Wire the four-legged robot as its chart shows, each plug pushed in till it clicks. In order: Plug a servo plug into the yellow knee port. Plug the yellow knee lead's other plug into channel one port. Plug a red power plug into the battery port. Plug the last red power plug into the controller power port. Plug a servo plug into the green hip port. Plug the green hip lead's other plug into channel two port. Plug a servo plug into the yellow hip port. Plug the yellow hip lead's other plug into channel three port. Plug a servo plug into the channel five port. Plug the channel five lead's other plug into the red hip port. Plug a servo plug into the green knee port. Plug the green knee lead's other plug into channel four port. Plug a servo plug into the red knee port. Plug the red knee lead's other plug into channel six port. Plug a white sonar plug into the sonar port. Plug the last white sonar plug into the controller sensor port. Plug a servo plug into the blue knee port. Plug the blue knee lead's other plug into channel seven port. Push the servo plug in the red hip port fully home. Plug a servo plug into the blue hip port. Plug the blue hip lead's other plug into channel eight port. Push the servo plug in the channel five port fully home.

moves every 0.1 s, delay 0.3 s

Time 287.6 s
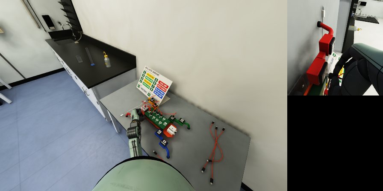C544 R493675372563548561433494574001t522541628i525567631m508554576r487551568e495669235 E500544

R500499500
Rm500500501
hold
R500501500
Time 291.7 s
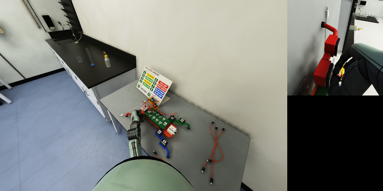C544 R493679373564547561434493574001t523541629i526567631m508555576r487552567e496669234 E500544

R502504502
R501501501
R500498500t504514494i502489494
hold
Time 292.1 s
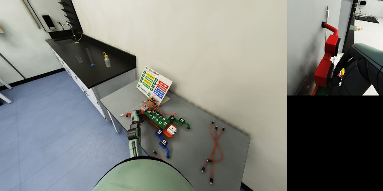C544 R493680373564547561434493574001t523540628i524567631m508555575r487552567e496669235 E500544

R500498501
hold
hold
Rt502510495i502492495
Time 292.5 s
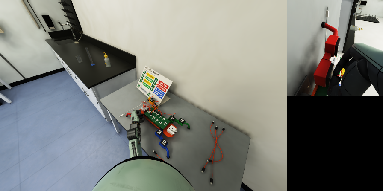C544 R493679372564547561434494575001t524540629i525567631m508555575r487552567e496669234 E500544

Rt500504499i500497499
Rt500499500i500501500
hold
Rt500499500i500502500
Rt500498500
Rt500496500i500503500
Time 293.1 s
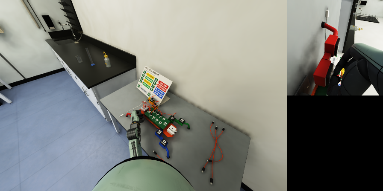C544 R493679372564547561434494575001t524540629i525567631m508555575r487552567e496669234 E500544

Rt499492500i499508499m500499504r500498503
Ri499509500m500498508r500497507
Rt499498500m500498509r500497509
Rt499502500m500499508r500499507
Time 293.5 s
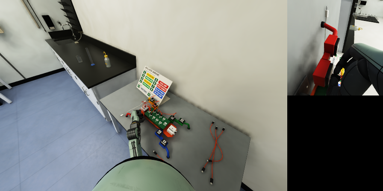C544 R493679372564547561434493575005t524538629i525569631m508555575r487552567e496669234 E500544

Ri500501500m500500506r500500505
R499499498r500500503
R492493492
R485484486r500500501
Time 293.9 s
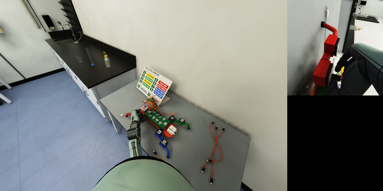C544 R493679373564547561434493575013t523533629i524578631m508552585r487548576e496669234 E500544

R486470485498503501500m500500501
R493458486495506502500
R511458484491509504500
R529466480489511506500
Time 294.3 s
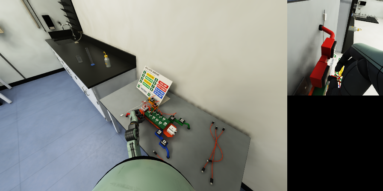C544 R490676369564547561434493574012t523534629i524578631m508552589r487548579e496669233 E500544

R544476475488513508500
R552485472486514509500
R553492472486514510500
R551496473487514510500
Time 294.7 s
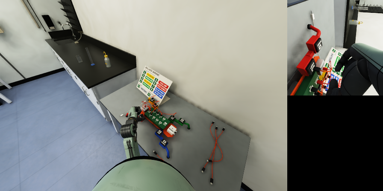C544 R494659361567557548443498582012t523534629i524578631m508552590r487549579e495669240 E500544

R548498475487514510500
R545499476488513511500
R544499477490512511500
R543499477494511510500
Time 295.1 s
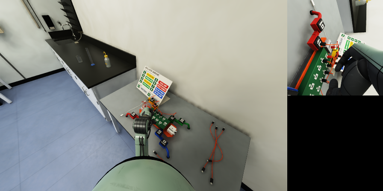C544 R516656347563574523459507591012t523534629i524578631m508552590r487549579e494669248 E500544

R541500477499511509500
R540500477502511508500
R538499478503510508500
R537499480504509508500
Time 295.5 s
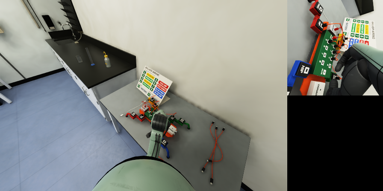C544 R534656336552585502474514595012t523534629i524578631m508552590r487549579e500668257 E500544

R537500480504509507500
R536500480504509508500
R535500480504508509500
R536500479503508510500
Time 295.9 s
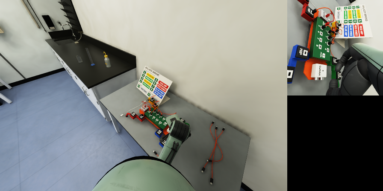C544 R550656326540592500486506599012t523534629i524578631m508552590r487549579e505668255 E500544

R538500479504508510500
R540500478505508511500
R541500476506508511500
R546501473506509512500
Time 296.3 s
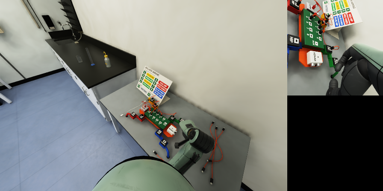C544 R566656317526596502499498600012t523534629i524578631m508552590r487549579e512667254 E500544

R551502471506510514500
R552508471504508514500
R550516472502506514500
R542524476500504514500
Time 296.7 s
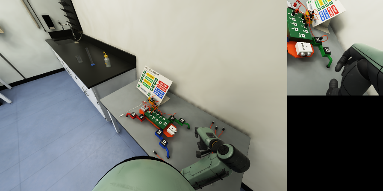C544 R584657306509599509512490599012t523534629i524578631m508552590r487549579e524665251 E500544

R533530481499501512500
R527534485498499511500
R521533489497498511500
R516531492497496510500
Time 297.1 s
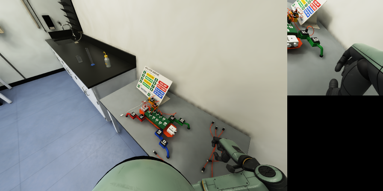C544 R604663294487598514524489596012t523534629i524578631m508552590r487549579e538659246 E500544

R513530494498495509500
R512529494498495509500
R511524495498495508500
R509519496498494507500
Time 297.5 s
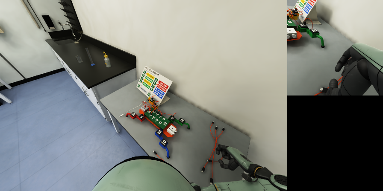C544 R613678288468594511522496598012t523534629i524578631m508552590r487549579e548654245 E500544

R508517496498493507500
R506513497498495505500
hold
R500501500
